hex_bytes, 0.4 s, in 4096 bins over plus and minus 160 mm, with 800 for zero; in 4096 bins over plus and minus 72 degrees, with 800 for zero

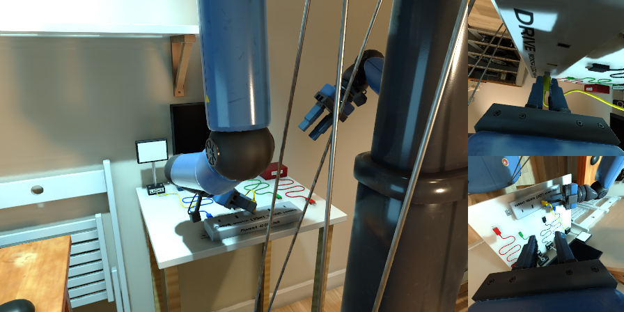R 204 215 832, -64 76 -5, -72 -63 -30, 36. L 40 405 769, 75 58 32, -39 0 92, 16. Base. Camera 1225, 0 33 95, 100 0 0

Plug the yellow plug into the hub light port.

8008008008008008009EA88B7F9863800800800FFF800800800
